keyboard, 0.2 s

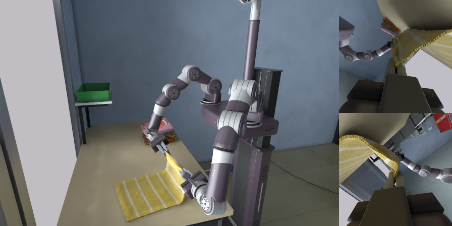R -18 510 947, 40 9 -91, 82 -48 31, 10. L 62 509 762, -37 9 92, -81 46 -37, 9. Base. Camera 639, 0 30 95, 100 0 0

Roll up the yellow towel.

R> r1 i9 e2 l20 x3 L> r1 i8 q2 l20 x2
